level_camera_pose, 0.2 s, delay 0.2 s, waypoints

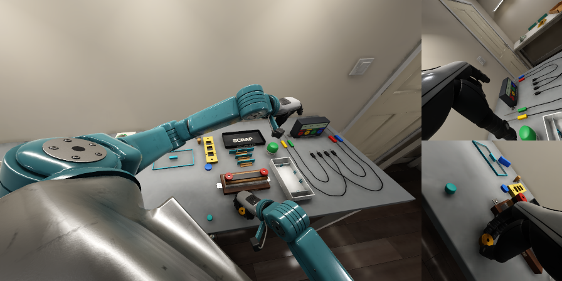R 120 563 188, 0 100 0, -47 0 88, 20, tips 14 28 124, 24 63 126, 6 64 125. L 268 306 391, 40 89 23, -77 46 -44, 72, tips 15 12 123, 15 -106 124, 6 -43 74. Base. Head 42 45. Camera 578, 0 71 71, 100 0 0
R530641297500600500453500588020t500500500i500500500m500500500 L567576348540589523423546456072t500500500i500500500m500500500 B500500500 E500500

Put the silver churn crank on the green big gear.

R530638297500600500453500588006t502515496i499492498m500496498 L559576353540589523423546456049t500482499i500515500 E498500
